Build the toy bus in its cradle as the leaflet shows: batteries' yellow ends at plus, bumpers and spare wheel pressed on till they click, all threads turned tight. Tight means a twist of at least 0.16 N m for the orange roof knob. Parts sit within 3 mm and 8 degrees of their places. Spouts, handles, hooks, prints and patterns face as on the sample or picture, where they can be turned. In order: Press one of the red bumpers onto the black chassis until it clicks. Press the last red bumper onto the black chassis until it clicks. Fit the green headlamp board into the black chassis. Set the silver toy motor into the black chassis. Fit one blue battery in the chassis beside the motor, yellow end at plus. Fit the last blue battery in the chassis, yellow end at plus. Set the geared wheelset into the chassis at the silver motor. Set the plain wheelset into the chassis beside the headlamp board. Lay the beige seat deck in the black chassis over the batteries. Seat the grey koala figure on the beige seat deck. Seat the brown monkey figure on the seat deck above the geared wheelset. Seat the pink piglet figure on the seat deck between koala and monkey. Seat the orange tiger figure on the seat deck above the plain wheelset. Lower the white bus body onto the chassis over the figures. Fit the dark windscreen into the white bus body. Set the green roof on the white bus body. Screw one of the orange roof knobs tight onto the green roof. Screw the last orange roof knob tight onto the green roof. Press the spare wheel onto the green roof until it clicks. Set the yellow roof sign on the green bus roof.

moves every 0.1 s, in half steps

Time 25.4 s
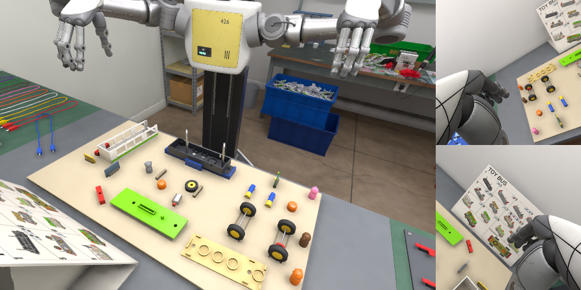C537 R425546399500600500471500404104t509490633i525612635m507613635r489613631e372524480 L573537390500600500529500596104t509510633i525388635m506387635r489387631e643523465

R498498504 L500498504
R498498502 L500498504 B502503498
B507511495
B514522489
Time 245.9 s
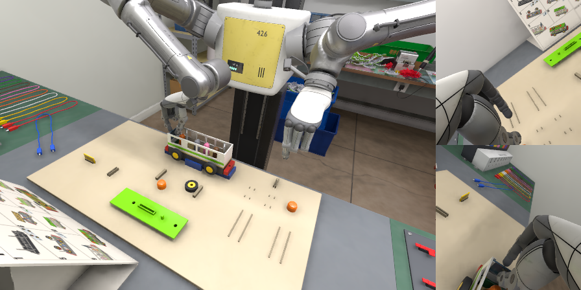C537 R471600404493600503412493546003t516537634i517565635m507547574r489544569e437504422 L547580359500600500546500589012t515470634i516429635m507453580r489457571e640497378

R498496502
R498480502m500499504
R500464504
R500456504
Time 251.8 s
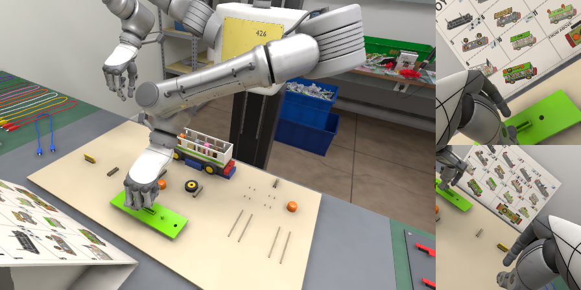C537 R432580419499600500454499411003t516537634i517565635m507547580r489544571e396494506 L464612341498600495538505592006t517465622i519433624m507453580r489457571e551520358

L502524502
L504522500
L504520500
L502516502
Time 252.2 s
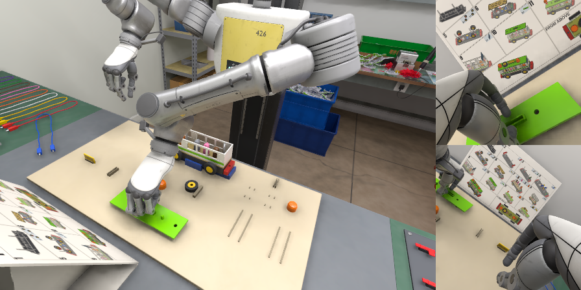C537 R432580419499600500454499411003t516537634i517565635m507547580r489544571e396494506 L464618341498600495538505592006t517465622i519433624m507453580r489457571e550524358

L502510502
hold
hold
Lt500498500i500502500
Lt501495500i500506500
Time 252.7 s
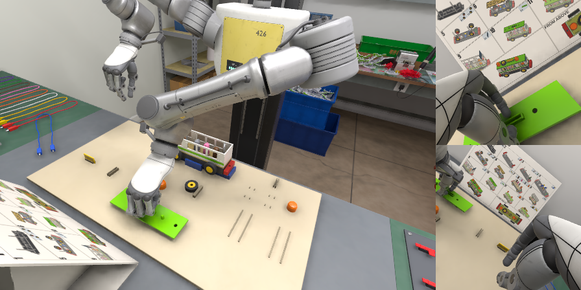C537 R432580419499600500454499411003t516537634i517565635m507547580r489544571e396494506 L464618341498600495538505592005t517465622i519434624m507453580r489457571e550525358

hold
L502500502t501495500i501506500
Lt500501500i501506500
Lt500499499i500501499
Lt500495498i500504497m500499499r500500499
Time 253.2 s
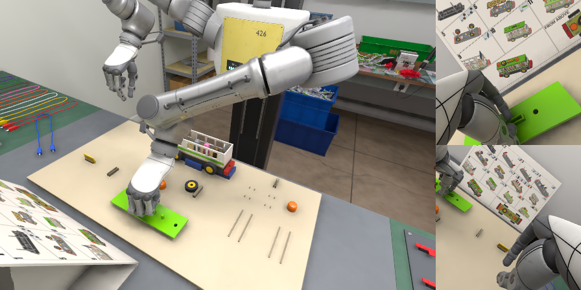C537 R432580419499600500454499411003t516537634i517565635m507547580r489544571e396494506 L464618341498600495538505592000t517463622i519440624m507454580r489457571e550525358

Lt501490497i501506496m500500497r500500497
Lt501489497i502509496m500500496r500500497
L502500500t501490497r500500497
Lt501491497m500500497r500500497
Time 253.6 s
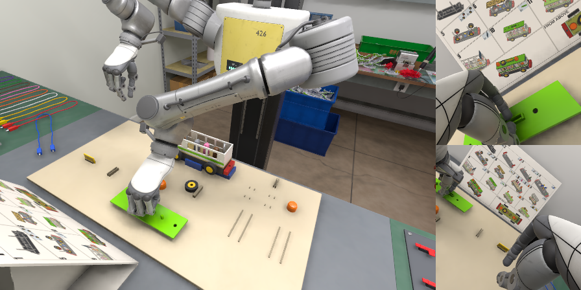C537 R432580419499600500454499411003t516537634i517565635m507547580r489544571e396494506 L464619341498600495538505592000t518460622i520440623m507453576r489456568e550525358

Lt501491497m500500497r500500497
L504502502t501491497m500500497r500500497
Lt501491497m500500497r500499497
hold
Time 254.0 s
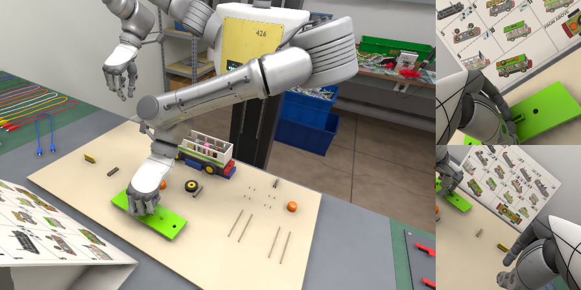C537 R432580419499600500454499411003t516537634i517565635m507547580r489544571e396494506 L464619341498600495538505592000t518460622i520440623m507453573r489456564e550525358

Lt501491497m500500497r500499497
hold
Lm500500497r500502500
Lr500502500
hold
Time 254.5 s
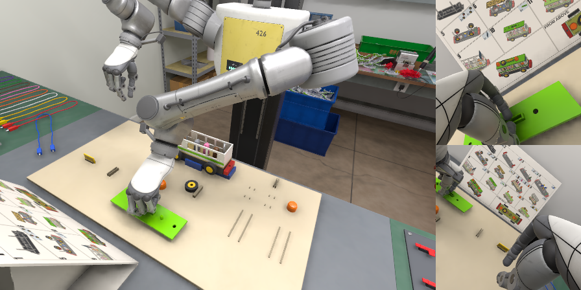C537 R432580419499600500454499411003t516537634i517565635m507547580r489544571e396494506 L464619341498600495538505592000t518460622i520440623m507453568r489457562e550525358

Lr500502501
hold
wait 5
L504476504
L507452510
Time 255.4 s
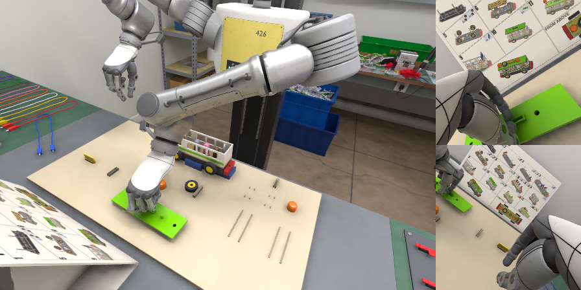C537 R432580419499600500454500411003t516537634i517565635m507547580r489544571e396494506 L464616341498600495538505592000t518459622i520440624m507453568r489459563e550524358

L520436533500498502500
L536434564
R504498502500500500500 L545442585500498500500
L552452597
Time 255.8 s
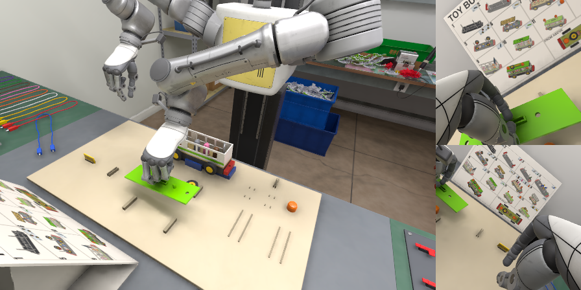C537 R432580419500600500454500411003t516537634i517565635m507547580r489544571e396494506 L471603356497600495537506593000t518459622i520440624m507453568r489459563e555513359

L554460601500498498500
L556460603
L556460603500498498500
L554460601502496498500
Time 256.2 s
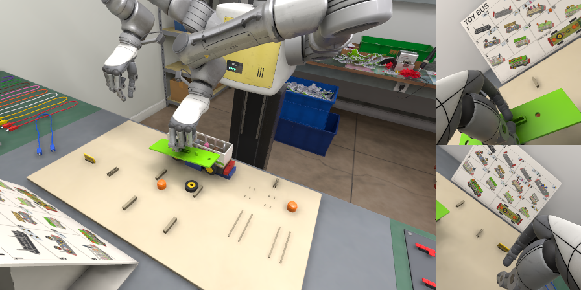C537 R432580419500600500454500411003t516537634i517565635m507547580r489544571e396494506 L482596375497600494536507593000t518459622i520440624m507453568r489459563e556503361

L552462597
L547468585
L534490560500498500500e477484515
L520512535
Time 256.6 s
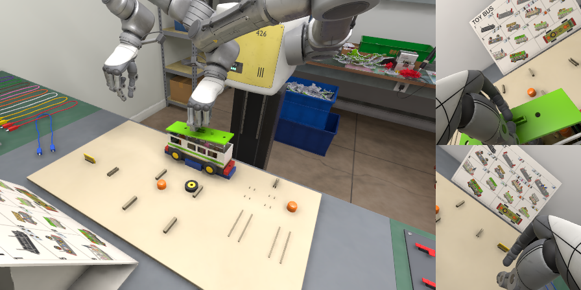C537 R432580419500600500454500411003t516537634i517565635m507547580r489544571e396494506 L491591393497600494534507594000t518459622i520440624m507453568r489459563e552497365

L509514517
L504504506502500498500
hold
hold
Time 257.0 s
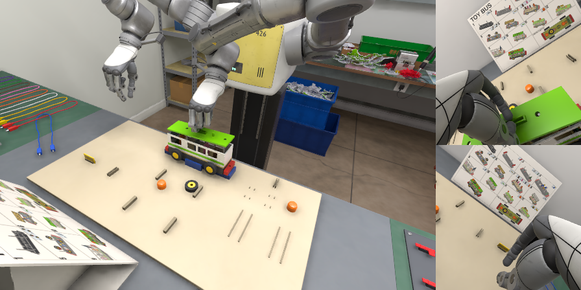C537 R432580419500600500454500411003t516537634i517565635m507547580r489544571e396494506 L492592394498600495534506594000t518459622i520440624m507453568r489459563e550498366

L504498500502498508500
L506498500505498516500
L506502500
L504506502500500504500
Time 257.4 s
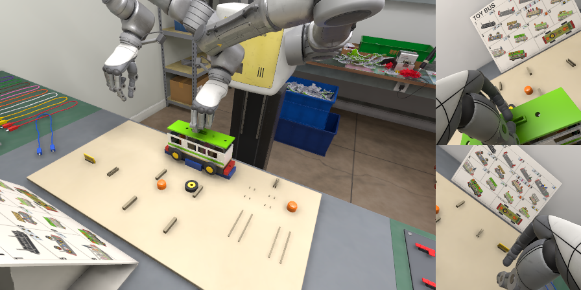C537 R433580419500600500454500411003t516537634i517565635m507547580r489544571e396494506 L492593394491600497533506594000t518459622i520440624m507453568r489459563e553500364

L502506502500498502500
hold
L502502500
L502502500498504500500
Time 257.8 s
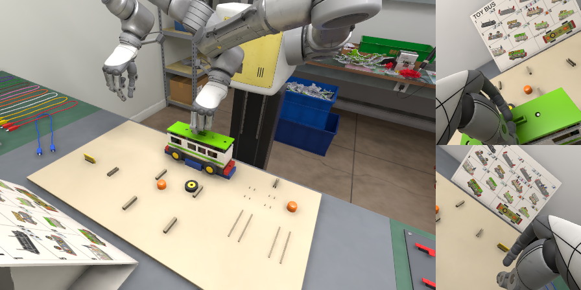C537 R432580419500600500454500411003t516537634i517565635m507547580r489544571e396494506 L492594394490599497532506594000t518459622i520440624m507453568r489459563e553501364

L502502502
L502502502500498500500
L502502502
L502502502
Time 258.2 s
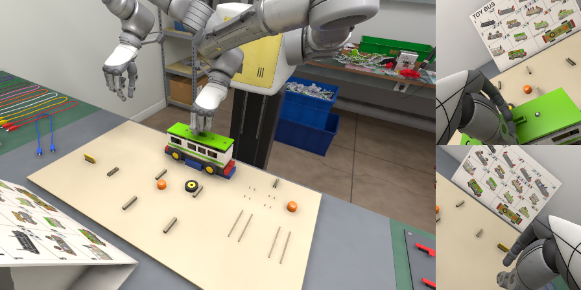C537 R432580419500600500454500411003t516537634i517565635m507547580r489544571e396494506 L492595394490599497532506594000t518459622i520440624m507453568r489459563e552501364

hold
hold
hold
L504504502502500504500
L504510500502500506500
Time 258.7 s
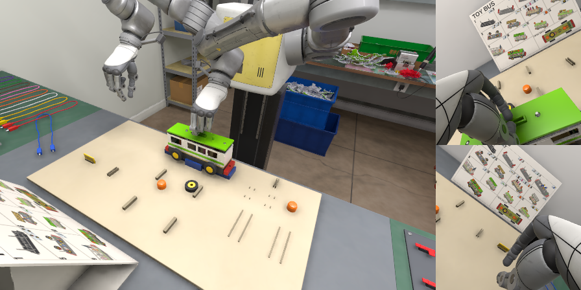C537 R432580419500600500454500411003t516537634i517565635m507547580r489544571e396494506 L492595394489599497532506594000t518459622i520440624m507453568r489459563e552502363

L504512500502500506500
L504508500
L502504502
L502502502
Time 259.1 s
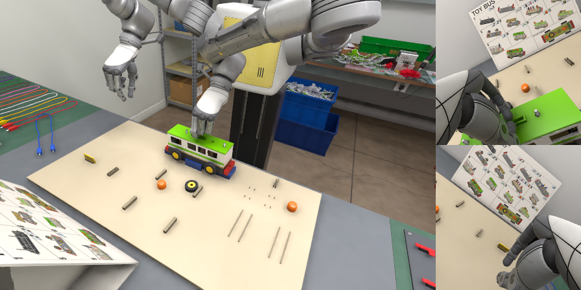C537 R432580419500600500454500411003t516537634i517565635m507547580r489544571e396494506 L492597394487599498532506594000t518459622i520440624m507453568r489459563e553504362

hold
hold
Lt501496499i501504498
Lt500500501i500501500
Lt500501500i500499500
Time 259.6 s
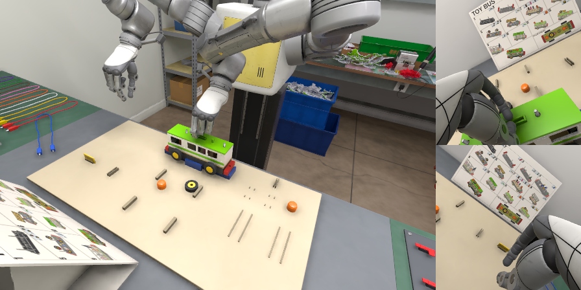C537 R432580419500600500454500411003t516537634i517565635m507547580r489544571e396494506 L492597394487599498532506594000t518460622i520440624m507453568r489459563e553504362

hold
Lt500502500i500498500
Lt500502500i500498500
Lt499505500i499495500
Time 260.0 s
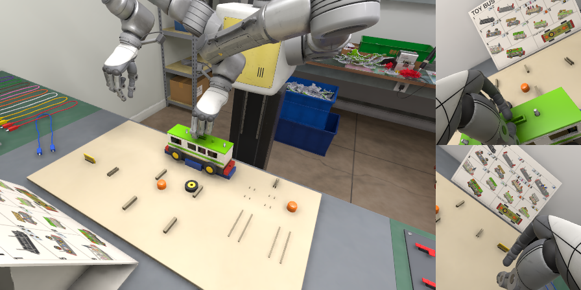C537 R432580419500600500454500411003t516537634i517565635m507547580r489544571e396494506 L492597394487599498532506594000t518462622i520438624m507453568r489459563e552504362

Lt499504500m500500501
Lt500502500m500500506r500499504
Lm500500507r500499505
Li499500500m500500507r500498506
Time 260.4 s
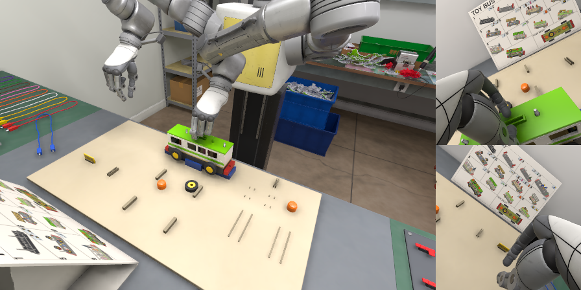C537 R432580419500600500454500411003t516537634i517565635m507547580r489544571e396494506 L492597394487599498532506594005t517465622i519434624m507453574r489458567e552504362

Lm500500506r500499504
Lm500500502r500499503
Lm500500502
L502490500m500499502
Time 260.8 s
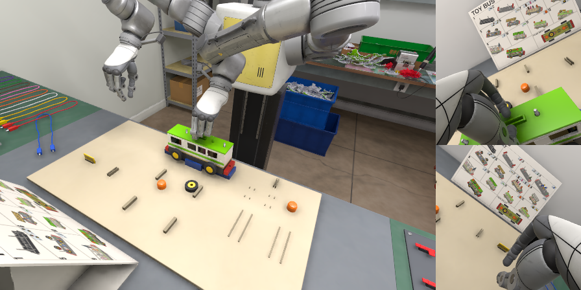C537 R432580419500600500454500411003t516537634i517565635m507547580r489544571e396494506 L492597394487599498532506594005t517464622i518434624m507454578r489457571e552504362

L502476500
L504464502
L504460502
L502470502
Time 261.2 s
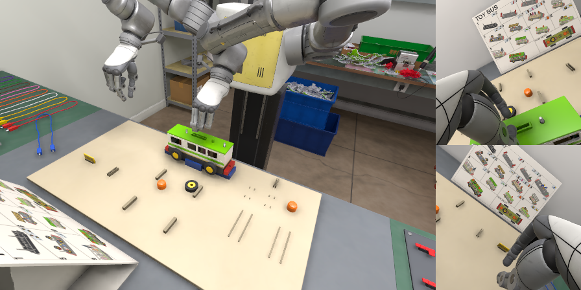C537 R432580419500600500454500411003t516537634i517565635m507547580r489544571e396494506 L492590394487599498532506594005t517464622i518434624m507453580r489457571e555499363

L502486502
L502494500
L502498500
hold
hold
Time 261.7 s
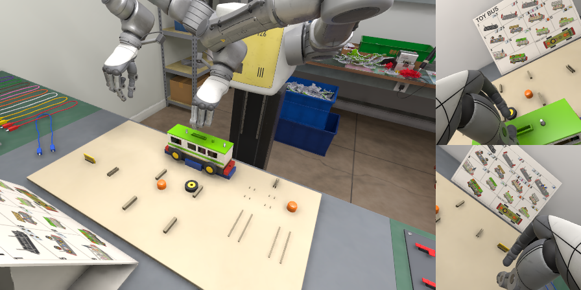C537 R432580419500600500454500411003t516537634i517565635m507547580r489544571e396494506 L492589394487599498532506594005t517464622i518434624m507453580r489457571e556498363

hold
Lt499504503i500495504m499500504
Lt496516511i500480512m499496523
Lt494532512i503465512m498472546
Lt493537507i504463505m499447548
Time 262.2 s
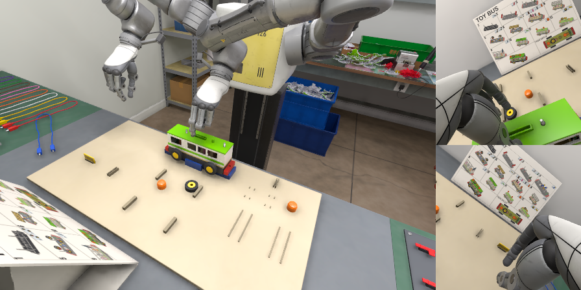C537 R432580419500600500454500411003t516537634i517565635m507547580r489544571e396494506 L492589394487599498532506594049t512487635i519405637m505439618r489457571e556498363

Lt495529500i506478500m501446529
Li505489498m502461508
Lt499507498m502482500
Lm501492500
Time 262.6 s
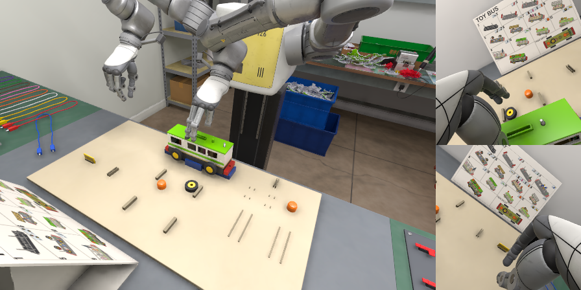C537 R432580419500600500454500411003t516537634i517565635m507547580r489544571e396494506 L492589394487599498532506594104t509509633i525388635m507389635r489457571e556498363

hold
hold
L519498491500482498500t501495501i500504501m500502500
L539498478500462498500t501491501i500507501m500506500
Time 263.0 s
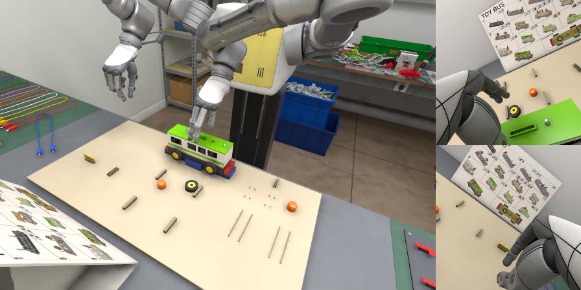C537 R432580419500600500454500411003t516537634i517565635m507547580r489544571e396494506 L493589393488599498527506596104t509509633i525389635m507388635r489457571e556498363

L556496464500442498500t502489501i500510500m500509500
L569496456502424496500t502489500i500510500m500510500e512506493
L579496451502414496500t502490500i500510500m500510500
L583496449502410496500t502490500i500510500m500511500e530500492
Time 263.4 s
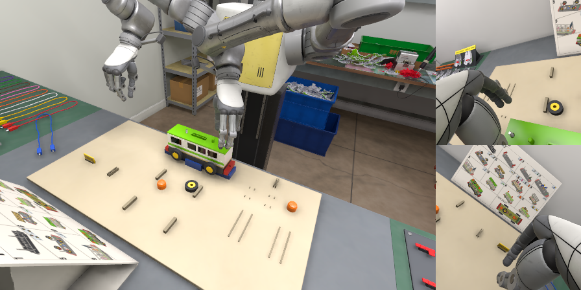C537 R432580419500600500454500411003t516537634i517565635m507547580r489544571e396494506 L507589384492599494476504597078t511495634i525402636m507400635r489457571e559500362

L585496445504408496500t502489500i500511500m500511500e540490494
L583494445504408496500t502489500i500511500m500511500e551494489
L583494445504408496500t502489500i500511500m500511500e558490492
L585496445506408498500t501491501i500510500m500511500e570496492
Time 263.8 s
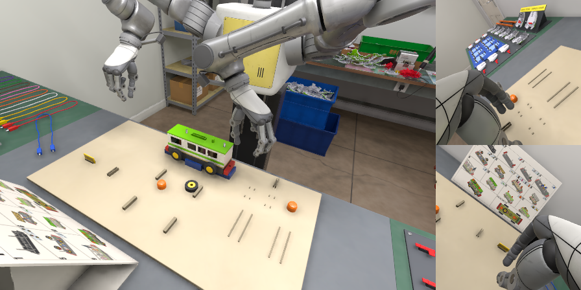C537 R432580419500600500454500411003t516537634i517565635m507547580r489544571e396494506 L527588370499600494415503553047t514480634i525418636m507415635r489457571e571497360

L585494445504410500500t500498500i500505500m500505500
L587496445504410500500t500498500i500504500m500505500
L587500445504410500500m500501500
L583508447504410502500t500494499i500504499m500503499r500500499
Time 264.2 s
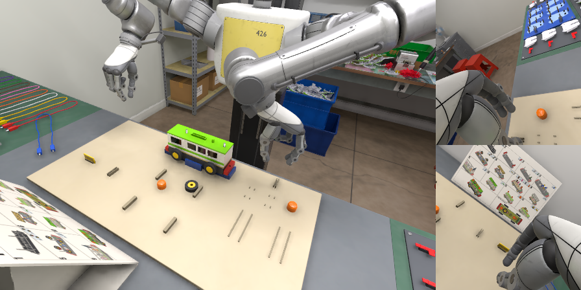C537 R432580419500600500454500411003t516537634i517565635m507547580r489544571e396494506 L543587360501600497400501495039t514478634i525423636m507421635r489457571e591501357

L579534451504416502500t500499500i501500500m500502500r500500501e580538495
L569560456502426502500t500498500i500501500m500502500r500500501e564546494
L546582471500452502500t500494499i500503499m500504499r500500498e533552490
L523590487500478502500t500500501i500499500m500501500r500499500e501554486
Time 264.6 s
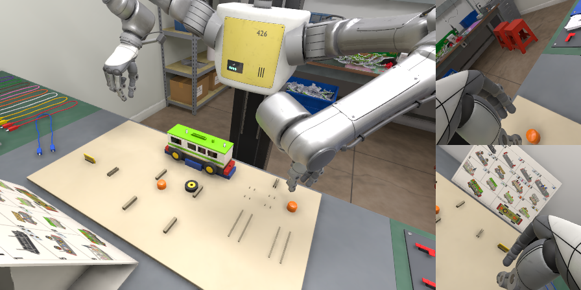C537 R433580419500600500454500411003t516537634i517565635m507547580r489544571e396494506 L558602350500600501417501444031t515472633i525426635m507425634r489457570e605510356

L506574498t500502500m500499500r500500501
L500548502498500500500m500498501r500500501
L500522504
hold
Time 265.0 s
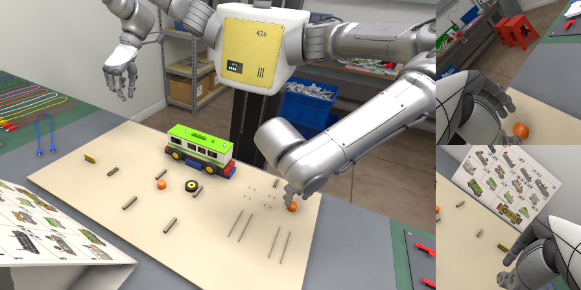C537 R432580419500600500454500411003t516537634i517565635m507547580r489544571e396494506 L558612350501600500418501443036t514476634i526423635m507423635r489457571e603517354

hold
hold
hold
hold
L498498502
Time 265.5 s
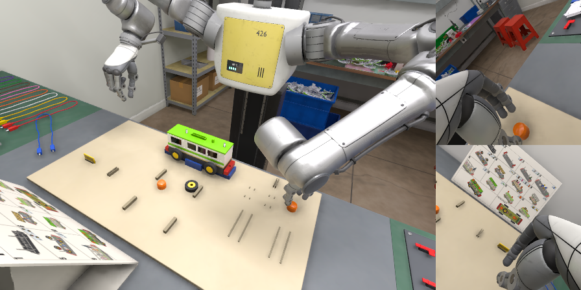C537 R432580419500600500454500411003t516537634i517565635m507547580r489544571e396494506 L558611350500600500418500443037t514476634i526423635m507423635r489457571e603517354

hold
hold
hold
L500512502
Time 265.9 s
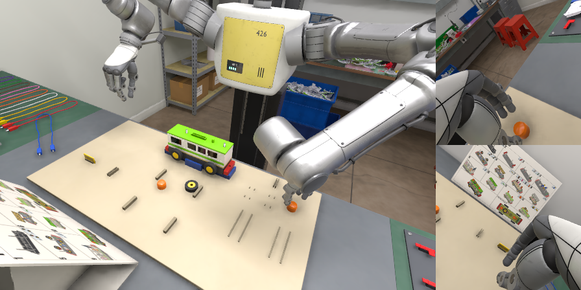C537 R433580419500600500454500411003t516537634i517565635m507547580r489544571e396494506 L558612350500600500418500443037t514476634i526423635m507423635r489457571e603517354

L500526502
L502528502
L502522502
L502512502
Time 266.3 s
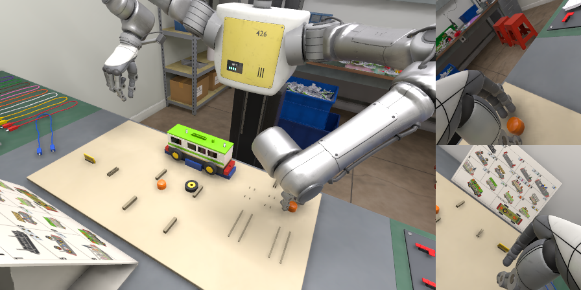C537 R432580419500600500454500411003t516537634i517565635m507547580r489544571e396494506 L558617351500600500418501443037t514476634i526423635m507423635r489457571e602520353

hold
hold
Lt500499501i500502500m500502500
Lt501496501i500505500m500505500
Lt501495500i500505500m500505500
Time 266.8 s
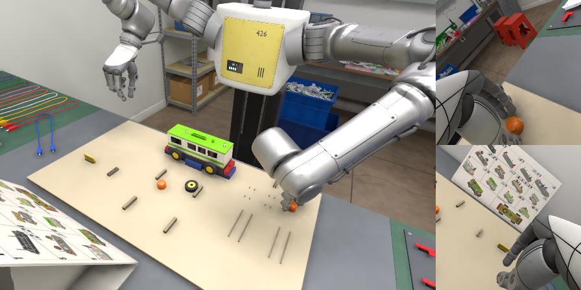C537 R433580419500600500454500411003t516537634i517565635m507547580r489544571e396494506 L558617350500600500418500443031t515473635i526426635m507426635r489457571e602521353

Lt501494500i500505500m500505500
Lt501495500i500505500m500505500
Lt501496500i500505500m500505500
Lt501496500i500505500m500505500
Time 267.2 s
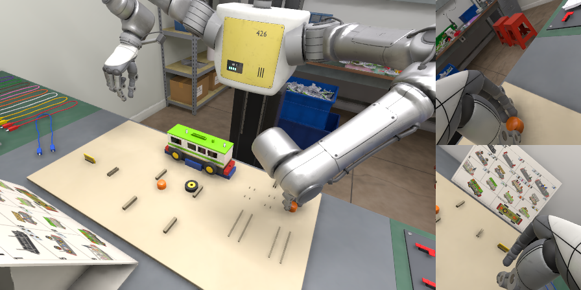C537 R433580419500600500454500411003t516537634i517565635m507547580r489544571e396494506 L558617350500600500418500443020t515468634i526432636m507432636r489457571e602521353

Lt500500499i500503500m500505500
Li499500500m500506500
Lt501492498i499504499m500503498
Lt502483496i499507498m500504497r500500497
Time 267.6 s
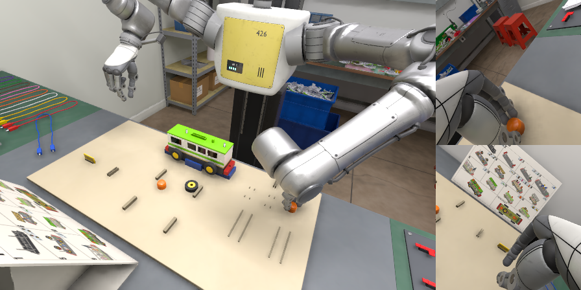C537 R433580419500600500454500411003t516537634i517565635m507547580r489544571e396494506 L558617350500600500418500443019t515469634i525433636m507436636r489457571e602521353

Lt501486497i499506498m500502498
Lt501487497i499507498m499504498r500500497
Lt501487496i499508497m499505498r500500497
Lt501486496r500500497
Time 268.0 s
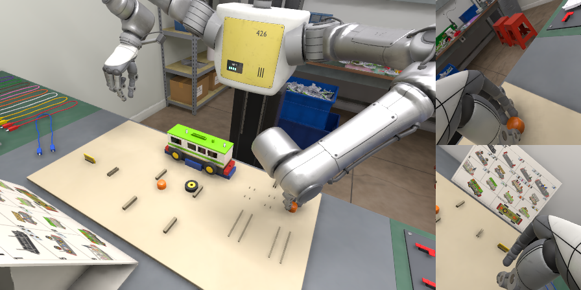C537 R432580419500600500454500411003t516537634i517565635m507547580r489544571e396494506 L558617350500600500418500443015t516466634i526434635m506436634r489456567e602521353

Lt501486496r500500497
Lt501486496r500499497
Lt501486496r500499497
Lt501486496r500499497
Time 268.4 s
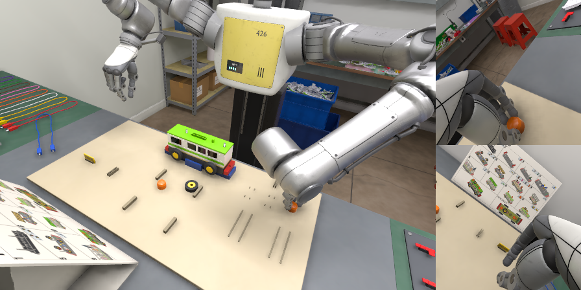C537 R432580419500600500454500411003t516537634i517565635m507547580r489544571e396494506 L558617350500600500418500443015t516466634i526434635m506436634r489455563e602521353

L500488502500498502500t501486496
L496466504500494502500t501486496r500499498
L481450515500476500500t501487496i498509497
L458446533500446500500t501487496r500498499
